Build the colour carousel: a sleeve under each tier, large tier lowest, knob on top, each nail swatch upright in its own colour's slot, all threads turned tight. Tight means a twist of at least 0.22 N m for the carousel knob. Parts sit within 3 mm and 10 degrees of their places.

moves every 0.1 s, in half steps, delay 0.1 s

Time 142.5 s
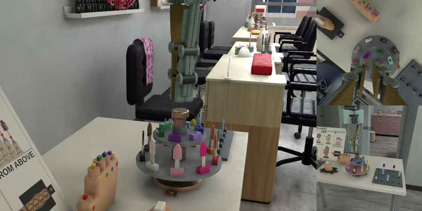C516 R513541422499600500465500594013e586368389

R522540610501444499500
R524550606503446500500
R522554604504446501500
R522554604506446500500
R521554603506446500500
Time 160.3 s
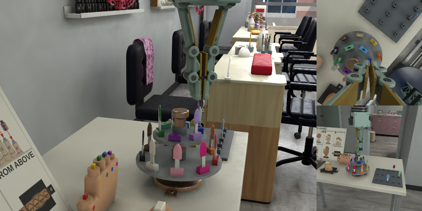C516 R522543430500600500597500525002e589368395

R500518500
R501518499
R500520500501500501500
R500520500
hold
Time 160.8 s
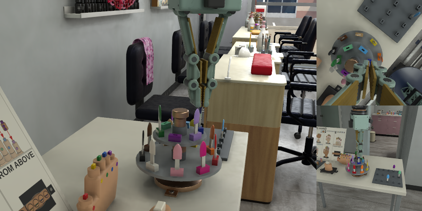C516 R522547430500600500597500525002e586370396

R500504500
hold
hold
R500500500500500500510
R500500500500500500507
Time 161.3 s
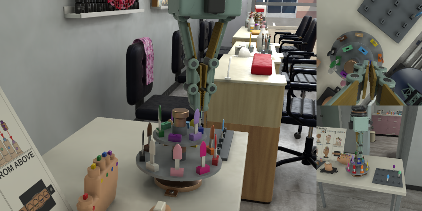C516 R522549430500600500597500525002e585370397

hold
hold
R500494500
R501466501500504500500
R506442511500510500500
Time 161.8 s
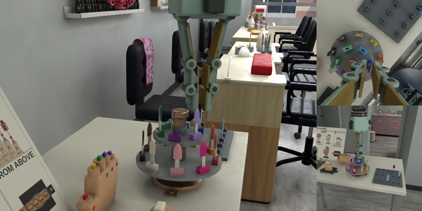C516 R522549430500600500597500525013e586370397

R521460545500518500500
R534506580499524499500
R542542601499528499500
R546550602500528500500
R548552601503528500500
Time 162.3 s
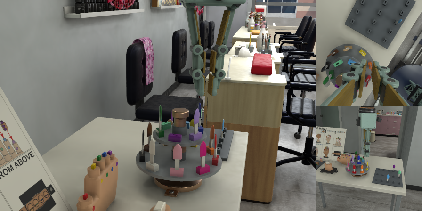C516 R528545443500600499600500509013e591369403

R546556602503528500500
R545554601504528498500
R545554598504528498500
R536552581504526498500
R527548559504520498500
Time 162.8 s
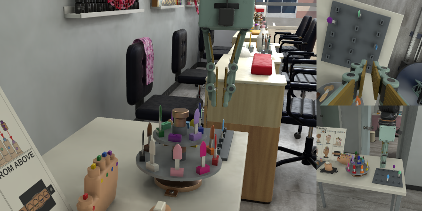C516 R540558469499600498599500484013e590378423

R515536531504512498500
R505524513506506500500
R501512501
hold
R500500500501500499500
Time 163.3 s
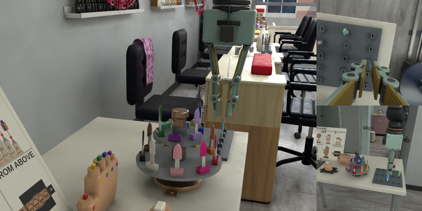C516 R543567477499600499596500474013e588383432

hold
hold
R500522500
R500540500
R499540501
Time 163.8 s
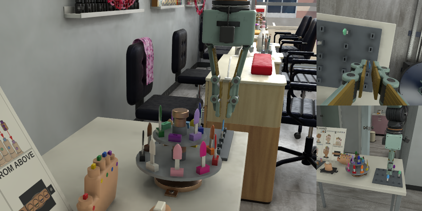C516 R544568477500600500596500474013e587384432

R501518501501500501487
R500502500501500501500
hold
hold
R501494499
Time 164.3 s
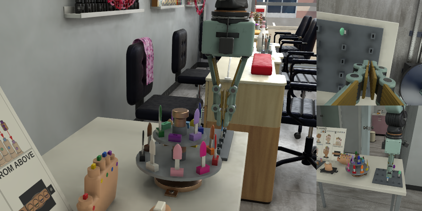C516 R543573477500600500596500474003e585386434

R501468499500496500500
R498440496500488500500
R485422478500464500500
R469426460499440499500
R456438442500428497500
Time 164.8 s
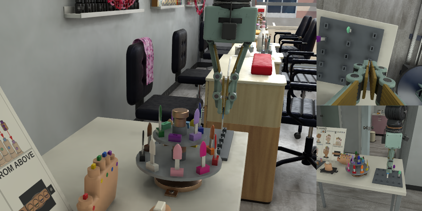C516 R542563475499600501599501485003e590380428

R450452430499426499500
R444460425499424499500
R444462425497424500500
R444462425497424500500
R446464423496426502500
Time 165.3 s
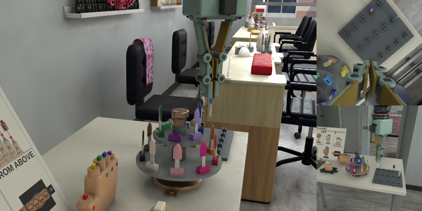C516 R530550458501600502587499549003e589373412

R446464423494426500500
R446466426497426500500
R453480436497436500500
R462500450496450502500
R478512474496470502500
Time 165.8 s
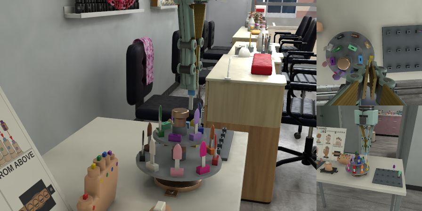C516 R517541440501600502540498592003e587370399

R491514489496486502500
R500510497
R501504501499498501500
hold
hold
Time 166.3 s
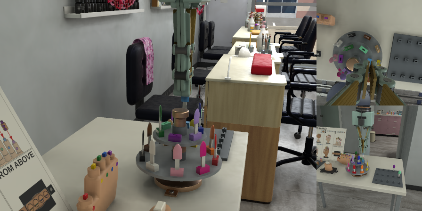C516 R514543436500600500526500596003e584371399

R499508499
R499514499
R500520500
R500518500
R500520500
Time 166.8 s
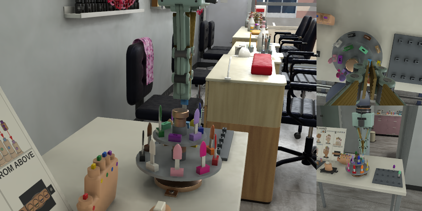C516 R514545436500600500526500597003e583372399

R500520500
hold
hold
R501498499
hold
